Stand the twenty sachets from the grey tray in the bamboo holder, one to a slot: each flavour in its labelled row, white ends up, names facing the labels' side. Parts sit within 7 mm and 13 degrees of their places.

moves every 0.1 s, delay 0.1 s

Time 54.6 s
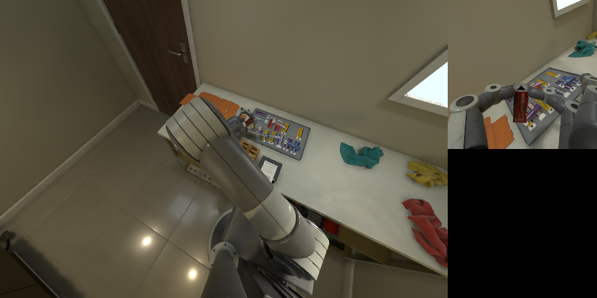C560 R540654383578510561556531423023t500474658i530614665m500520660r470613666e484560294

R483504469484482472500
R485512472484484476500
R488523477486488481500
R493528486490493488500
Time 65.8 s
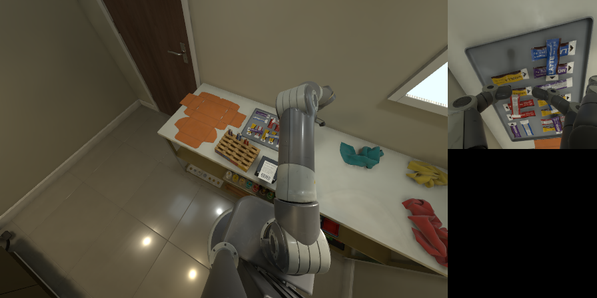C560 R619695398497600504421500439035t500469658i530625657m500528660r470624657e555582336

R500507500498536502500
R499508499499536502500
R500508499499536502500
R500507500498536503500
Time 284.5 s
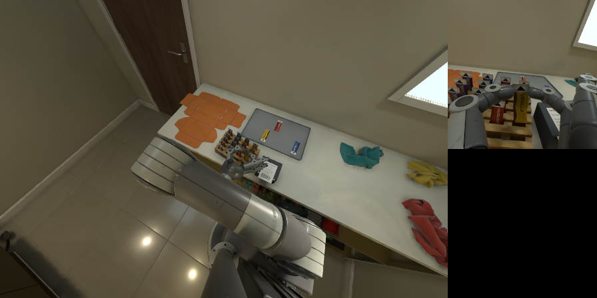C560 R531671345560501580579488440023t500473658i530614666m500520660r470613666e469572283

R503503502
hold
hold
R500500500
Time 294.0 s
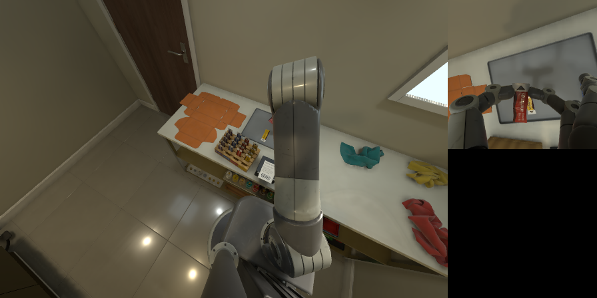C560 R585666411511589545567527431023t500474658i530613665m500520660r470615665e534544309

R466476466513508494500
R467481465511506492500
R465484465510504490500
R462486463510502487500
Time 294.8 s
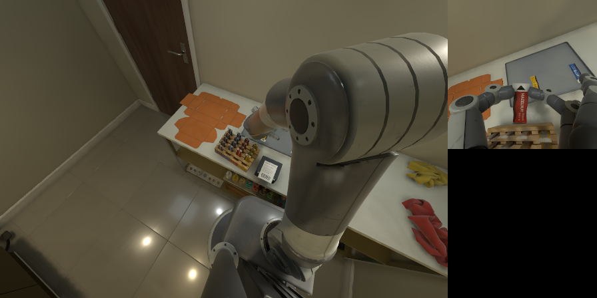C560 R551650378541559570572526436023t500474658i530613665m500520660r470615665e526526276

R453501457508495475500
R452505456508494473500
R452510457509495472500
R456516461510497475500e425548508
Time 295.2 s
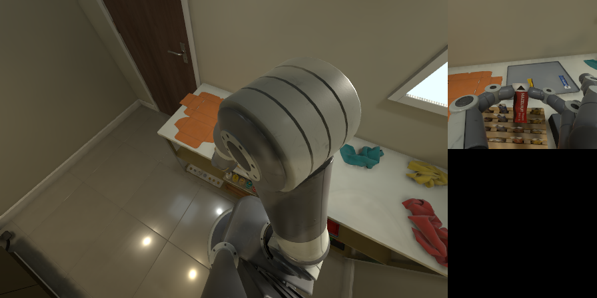C560 R531649359552532579583502444023t500474658i530613665m500520660r470615665e501536275

R460522465509500479500e437553516
R468531472507503485500e444557514
R472538477506504490500e448560506
R481540489505506494500
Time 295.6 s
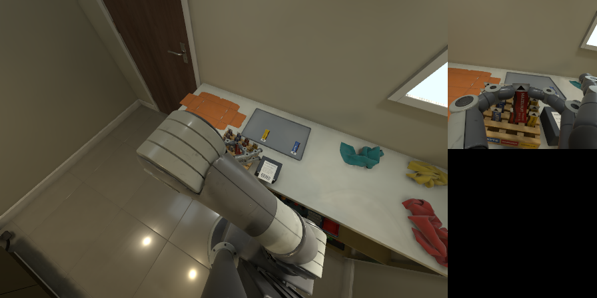C560 R515659344559507581581485443023t500474658i530613665m500520660r470615665e476559279

R497539508504509498500
R511531520503508500500
R514520521501504500500e495522515
R510510514e499510509
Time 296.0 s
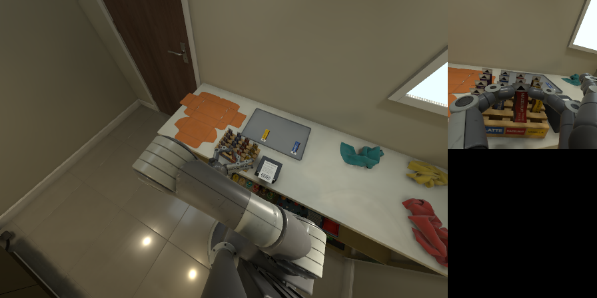C560 R514672346567500574574486434023t500474658i530613665m500520660r470615665e469574285

R505503506e501501504
Re501498500
hold
hold
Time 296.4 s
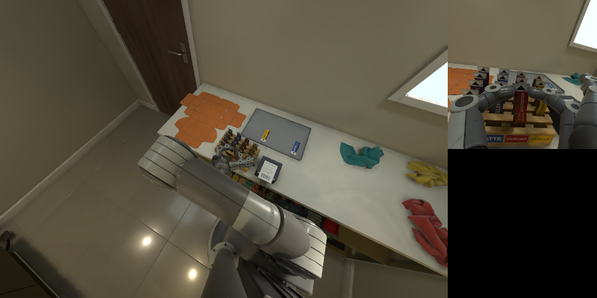C560 R516675350568500574573486433023t500474658i530613665m500520660r470615665e469577287

hold
R501505501499499499500
R501509501
R498509503
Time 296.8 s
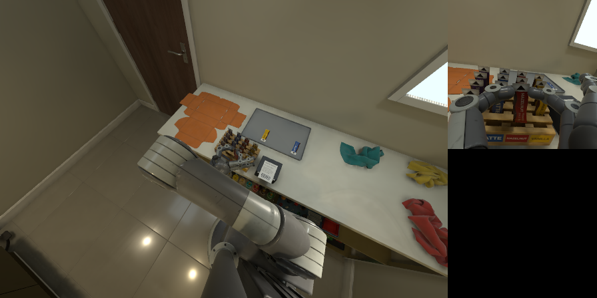C560 R516676350567500574573485434023t500474658i530613665m500520660r470615665e468578287

R495507504
R499507500501500503500
R504508496503500507500
R507511494503500509500
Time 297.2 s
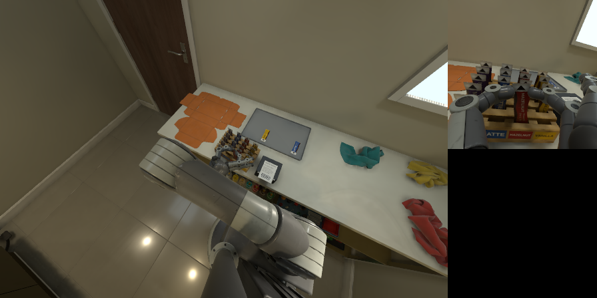C560 R516680351567501574574486434023t500474658i530613665m500520660r470615665e468581288

R508515493503500510500
R506515495501500508500
R502512498499500505500
R500507499
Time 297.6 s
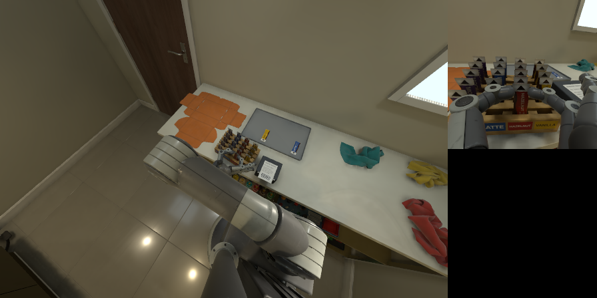C560 R519686349566507575575500434023t500474658i530613665m500520660r470615665e469583292

hold
hold
R500500500
Ri500500501m500498499r500502498
R499500500t500501500i500500501m500499500r500501499
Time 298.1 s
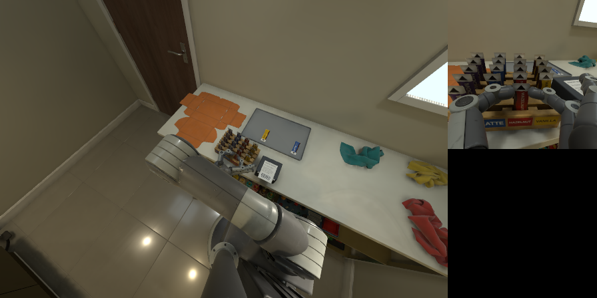C560 R519687348566508574575500433023t500474658i530613665m500520660r470615665e469583292

R498499499t500499500i500499500m500501500r500501500
R496496496t500497500i500499500m500502500
R495491494t500496500m500504500
R494481492t500493500i500504498m500508500r500504497
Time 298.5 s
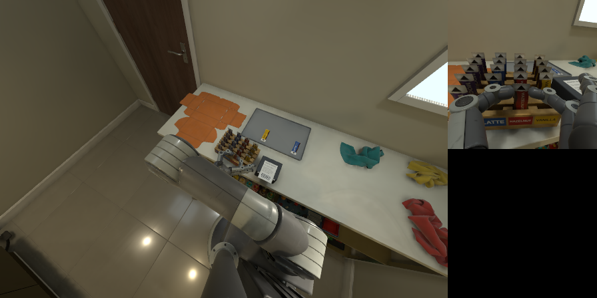C560 R517686347566508574575500434026t500472658i530612666m500522660r470614666e469581290

R494470492t500489504i500508495m500515505r500507495
R496455493t500488509i500509494m500516509r500508494e516456485
R500442496502501501500t500491507i500507495r500506495e526446483
R507439501505506507500i500504496
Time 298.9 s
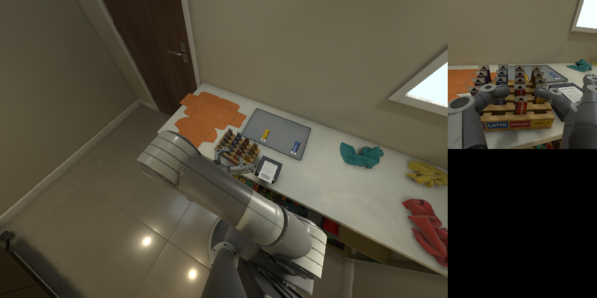C560 R515670344566509574575500434054t500461664i530621660m500538667r470621660e476562284

R514442505508512513500t500498502r500502498
R521449509510520519500i500504497
R527457512510525524500i500505496r500501499
R531467514509528526500t500501499r500503497
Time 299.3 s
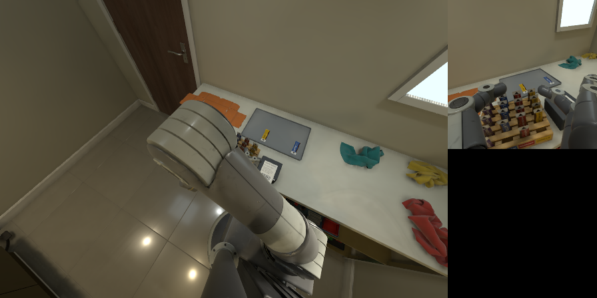C560 R522646346578518559555525420060t500457667i530622659m500541669r470622660e498539280

R534475514508529525500t500500499i500501499
R537482515507529524500
R540488516507529524500r500504496
R544494517508529524500
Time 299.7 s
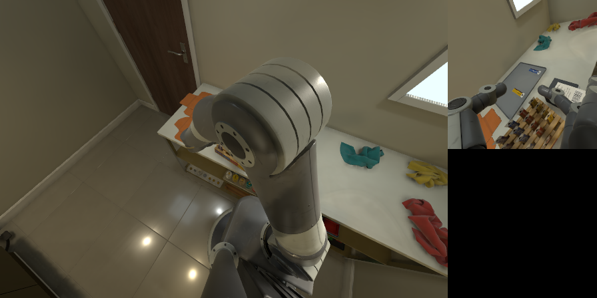C560 R538636352585545526502547412060t500457667i530624657m500541669r470622659e518530280

R545498517509529523500
R547502517509529522500
R548507517509529521500
R550512517510530521500
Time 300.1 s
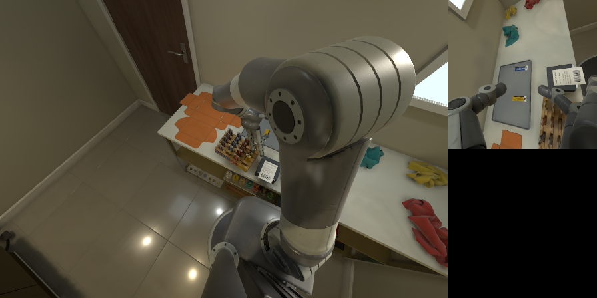C560 R556637358573569500453550427060t500457666i530624657m500541669r470622659e528528283

R552517517512530520500
R553524517513530519500
R553530516513529519500
R551538515513529518500
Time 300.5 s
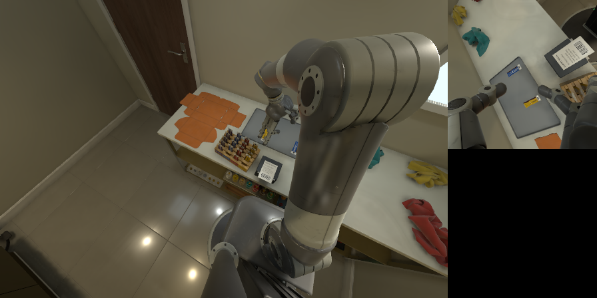C560 R581647366541590485410536474060t500457666i530624657m500541669r470622659e544532294

R548545513513529516500
R543551512513528515500
R538555510513527514500
R533557508512526512500
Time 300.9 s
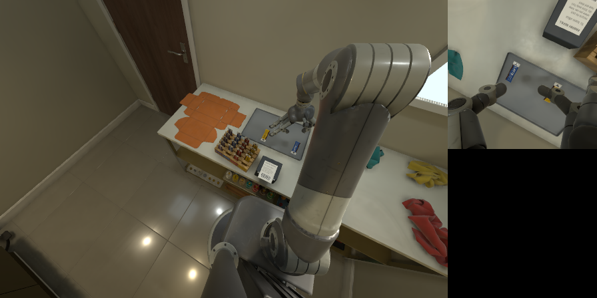C560 R601667372512599492404514523060t500457666i530624657m500541669r470622659e562542306

R527558506510523509500e535527521
R520554505506516506500e527529521
R513548504503509503500
R507539503501503501500
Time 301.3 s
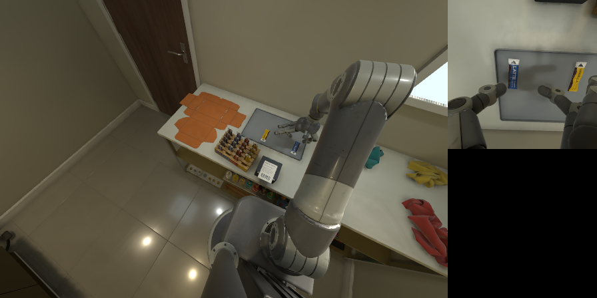C560 R612689375500600501414499551060t500457666i530624657m500541669r470622659e573552314

R503529501499500500500
R500517500
hold
hold
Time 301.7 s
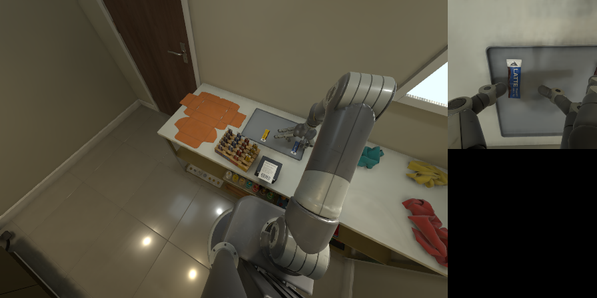C560 R614702376499600500416499554060t500457666i530624657m500541669r470622659e577560319

hold
hold
R499508499
R499515499500499501500
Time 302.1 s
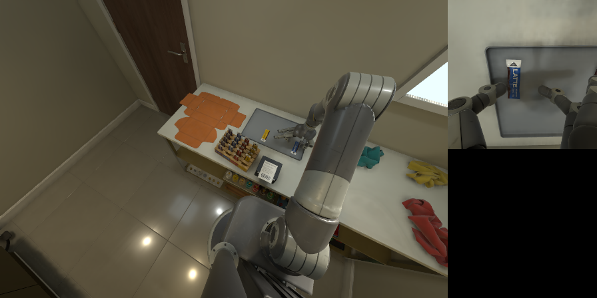C560 R614702376499600501416499554060t500457666i530624657m500541669r470622659e577560319

R500516499
R500513500
R496508502
R494502504
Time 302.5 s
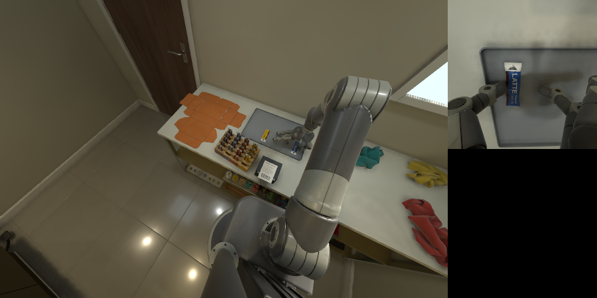C560 R614708375498600500415498553060t500457666i530624657m500541669r470622659e579564321

R492500505
R490500505
R491500505
R494500504
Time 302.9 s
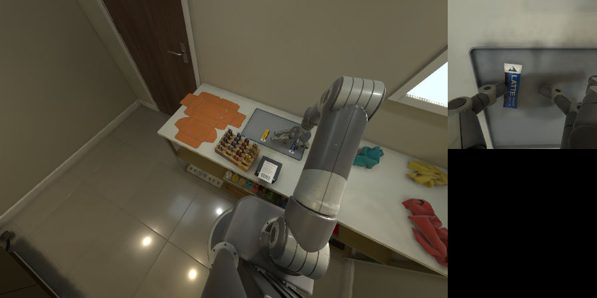C560 R610709378498600501415498553060t500457666i530624657m500541669r470622659e577565322

R497500502
hold
hold
R501495499t500502498m500496494r500503498
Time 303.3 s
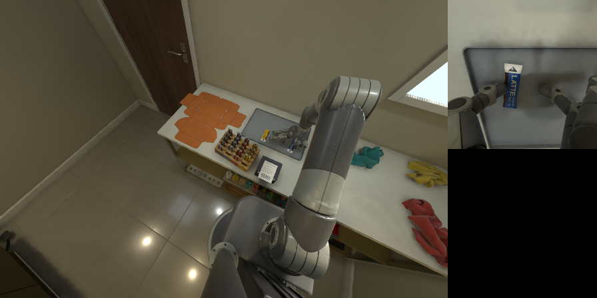C560 R609709379498600501415498553060t500457666i530624657m500541669r470622659e576565323

R502491498t500512492m500488491
R502491494501500501500m500489492
R501493489502500502500t500509494m500497496
R500496484m500497499
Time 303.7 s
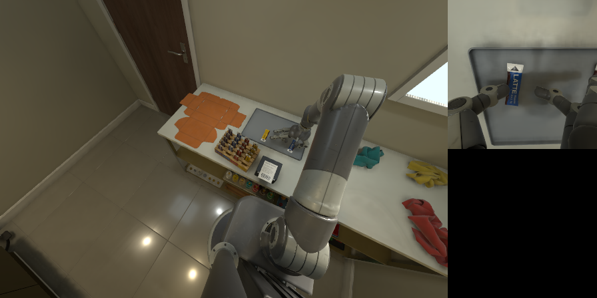C560 R610706377498600501415497553042t500466661i530624657m500531661r470624657e577562321

R499498481t500495505i500498502m500497499r500498502
R498500482t500490506i500500499m500498500r500501500e499492495
R500501486t500497499
R500501492t500502496
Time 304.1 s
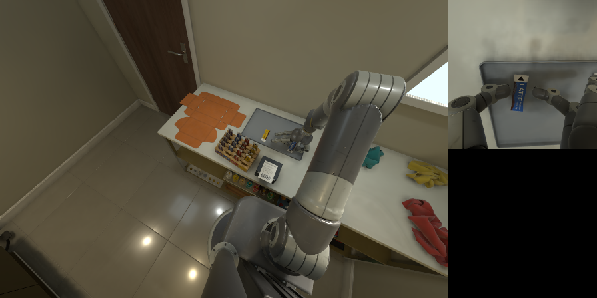C560 R609705369497600503415496553041t500463662i530623659m500528660r470625657e578558317

Rt500504497i500503497
hold
Rt500502500m500499500r500500499
R500501501t500503500m500499500
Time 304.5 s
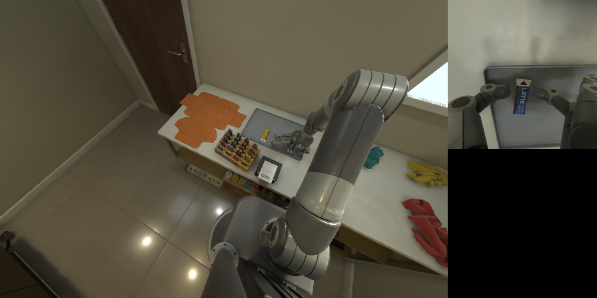C560 R609705368496600503415496553038t500467658i530620661m500528660r470624658e578557316

R498507502499503499500t500502499i500503497m500497499r500499500
R497514503498506499500t500502500i500505496m500501500r500503497
R497516503499506499500m500501500r500503497
R499514502500504499500t500501500r500506494
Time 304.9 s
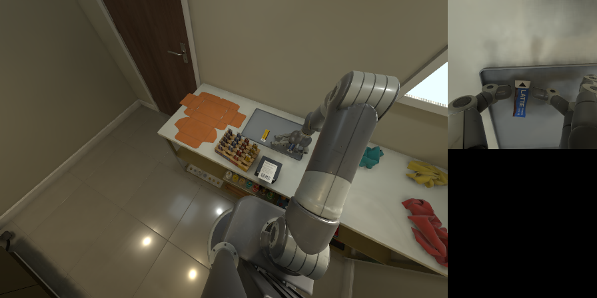C560 R608709369497600501418497557034t500469658i530620661m500527660r470618662e577560319

R500508500
hold
Ri500502498
hold
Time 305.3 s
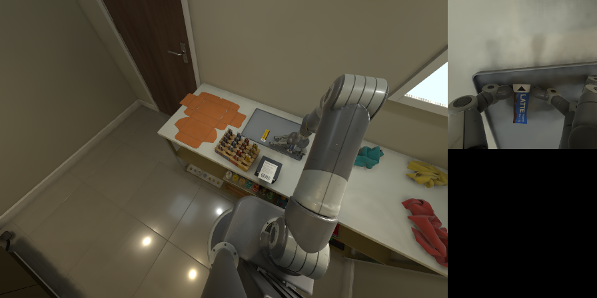C560 R608712369498600501420498560035t500470657i530623659m500528660r470619662e577563321

Rt500504500m500496500
Rt500505500m500495500
hold
Rm500495500
Rt500503500m500495500
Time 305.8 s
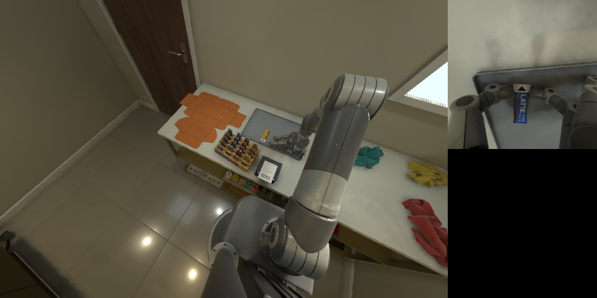C560 R608712369498600501420498560025t500474658i530622659m500522660r470619662e577563321

Rt500499500m500500501
Ri500501499m500498499r500504496
Rt500499500i500499501m500499499r500502498
Rt500501500i500498502m500497499r500501499
Rt500502500i500498502m500498500r500501499
Ri500498502r500501499
hold
Rt500501500i500499501
R500500500
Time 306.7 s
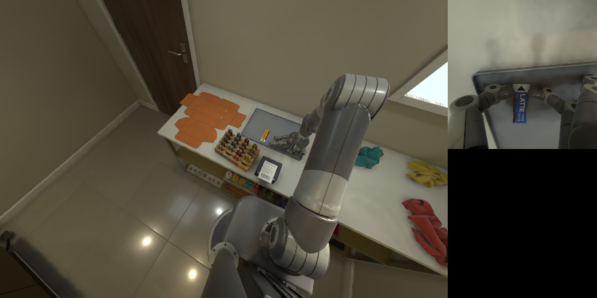C560 R608712369498600501420498560023t500474657i530619662m500520660r470616664e577562321

R500495500
R500488500
R500477499t500502499m500498499r500503498
R499465499
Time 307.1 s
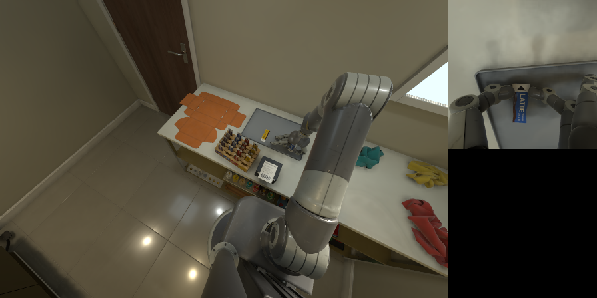C560 R608708369498600501420498560023t500474658i530618663m500520660r470615665e576561320

R498452500
R496441500t500502500e480467476
R491436499500497497500
R486436498500493493500
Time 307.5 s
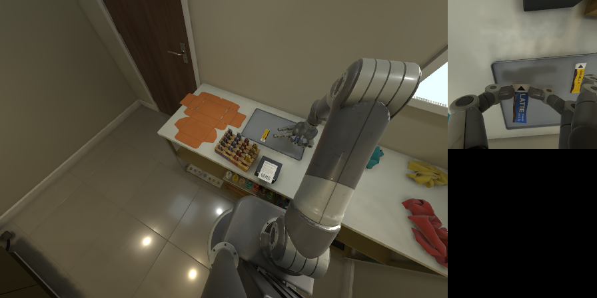C560 R606682369500600502419499558023t500474658i530618663m500520660r470618663e567544308

R481442497500486487500
R476451497500479482500
R473460497498476479500
R471467497496475478500
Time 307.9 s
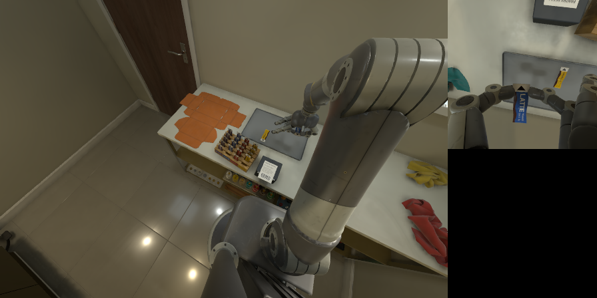C560 R597659368523597506408520533023t500474658i530618663m500520660r470618663e550531293

R469473497494473478500
R465477496491472478500
R462480495489472478500
R460484495488471478500
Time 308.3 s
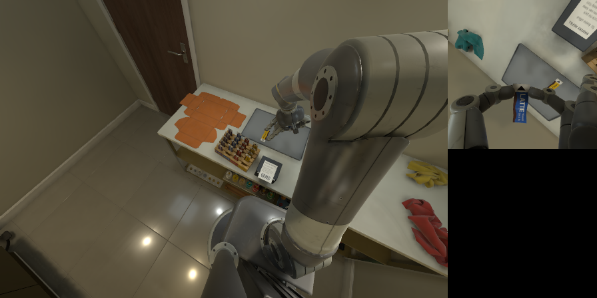C560 R582648366550586511414551490023t500474658i530618663m500520660r470618663e538527283

R458487495487471477500
R458490495486471477500
R457494495484471478500
R457496494484472478500
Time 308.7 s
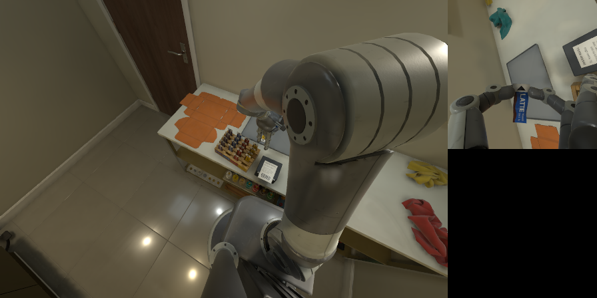C560 R564643364569569521450567445023t500474658i530618663m500520660r470618663e528527279

R457498494484473477500
R457501494483473476500e466511500
R457504494483473476500e464512499
R457505493484474476500
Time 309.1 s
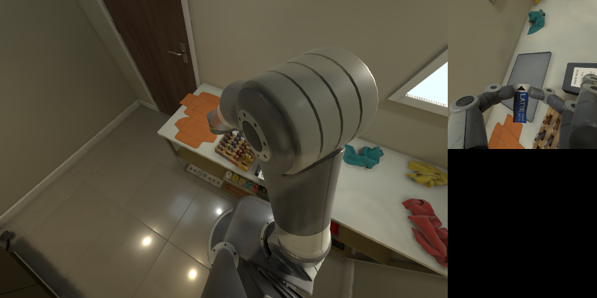C560 R545643362578551537503557418023t500474658i530618663m500520660r470618663e514531278

R458508493486475475500
R459511493487476474500
R459515493488477473500
R459520493489477471500
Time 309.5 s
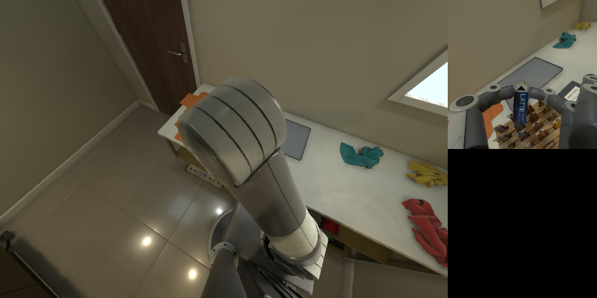C560 R527647360576530558551527419023t500474658i530618663m500520660r470618663e497540278

R461526494491478470500e448542498
R462532495494481471500e451551507
R467538496497485476500e457555512
R475542498499490484500e464554510
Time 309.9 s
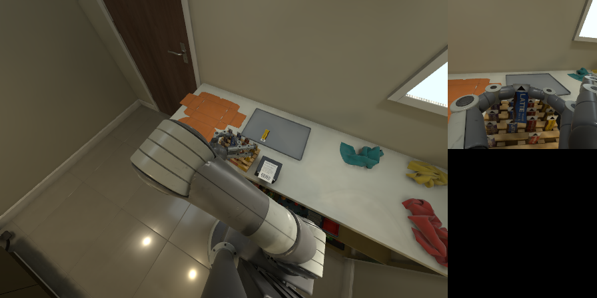C560 R509660358564507576577490437023t500474658i530618663m500520660r470618663e475561280

R485540500500494492500
R493533502
R499522503
R501510502500500500500
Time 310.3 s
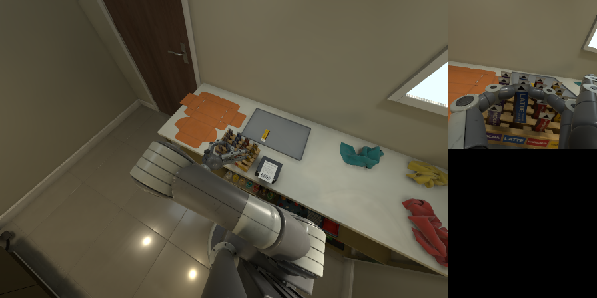C560 R505674358560502580579484440023t500474658i530618663m500520660r470618663e467575282

hold
hold
hold
hold
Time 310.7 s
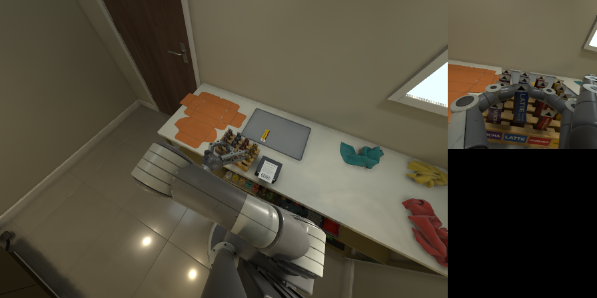C560 R505675359560501580579484440023t500474658i530618663m500520660r470618663e466578283

R501503501
R500507502
R497508504
R496507504
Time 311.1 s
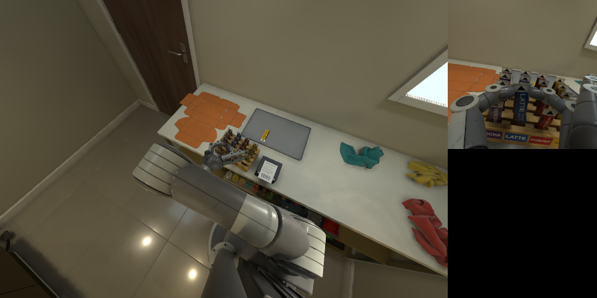C560 R505677360560501580579484440023t500474658i530618663m500520660r470618663e466579284

R499507500502500502500
R504508496504500505500
R507511494505500508500
R508514493505500508500
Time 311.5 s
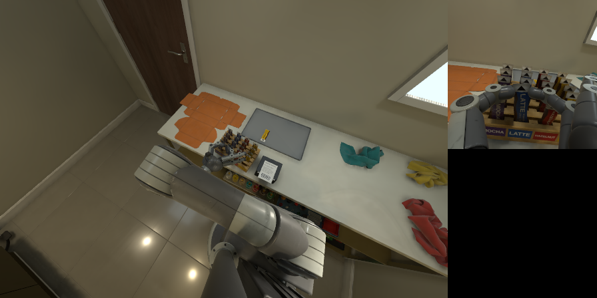C560 R505681359561501580579491440023t500474658i530618663m500520660r470618663e465583285

R506515495504500505500
R503513497502500503500
R501507499
R500502500500500500500
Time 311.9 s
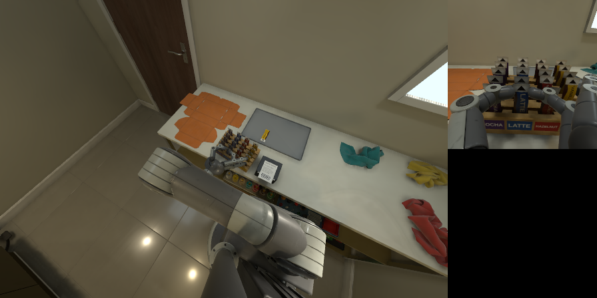C560 R507687357560501580580500440023t500474658i530618663m500520660r470618663e464588286

hold
hold
R500499499t500501499m500499500
R499499498t500501500m500499500
R497497496t500498500m500502500
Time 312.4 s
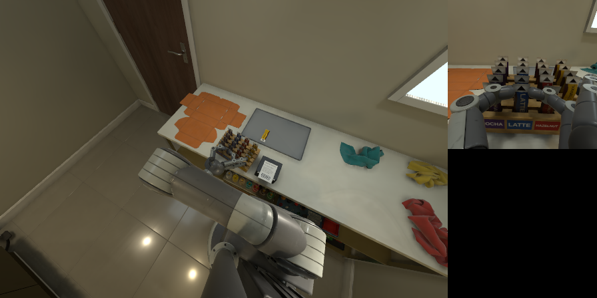C560 R507687357560501580580500440023t500474658i530618663m500521660r470618663e464588286

R495492493t500497500m500503500
R494481491t500495500m500504499
R494469491i500503498m500506500r500503498e508469491
R496454494i500504496r500505496
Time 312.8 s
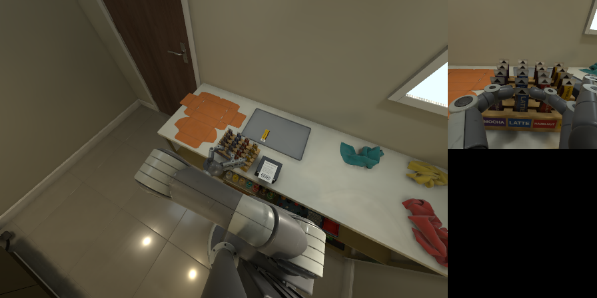C560 R505682354560501580580499440028t500472658i530618663m500523660r470618663e464584283

R500442497501501501500t500499500i500505496r500505496
R505438501504505509500
R510440506508511517500r500502498
R514449512515519527500i500505496r500502498
